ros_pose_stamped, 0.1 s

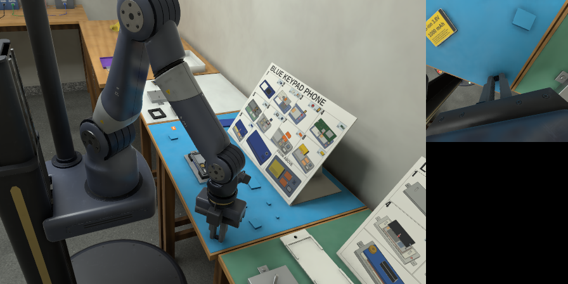R 267 -286 812, 0 0 -100, 67 -74 0, 13. Base. Camera -4 -788 1460, 36 76 -55, 92 -39 7
pose: {position: {x: 0.2665, y: -0.2855, z: 0.8121}, orientation: {x: 0.933, y: 0.361, z: 0.000, w: 0.000}}
gripper: {position: 0.0131}
base: {forward: 0.0000, left: 0.0000, turn_left: 0.000}

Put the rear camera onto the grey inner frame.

pose: {position: {x: 0.2666, y: -0.2856, z: 0.8122}, orientation: {x: 0.933, y: 0.361, z: 0.000, w: 0.002}}
gripper: {position: 0.0108}
base: {forward: 0.0001, left: -0.0002, turn_left: 0.000}
